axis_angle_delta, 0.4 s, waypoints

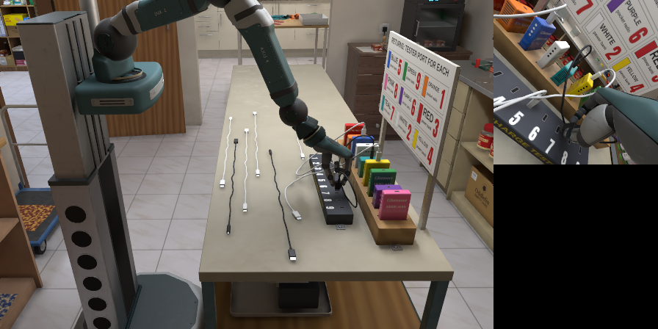R 669 -161 75, 7 -16 -98, 99 -8 9, 4, tips 16 34 124, 16 61 125, 7 45 64. Base. Camera 415 -1160 639, 0 89 -45, 100 -1 -1

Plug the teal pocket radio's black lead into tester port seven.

position: 0.0 -0.1 -0.7; rotation: 0.38 -0.83 -0.42 0.6; gripper: 0.0; thumb: 0.1 0.6 -0.1; index: 0.1 -0.6 -0.2; middle: 0.0 0.0 0.0
base: 0.0 0.0 0.0
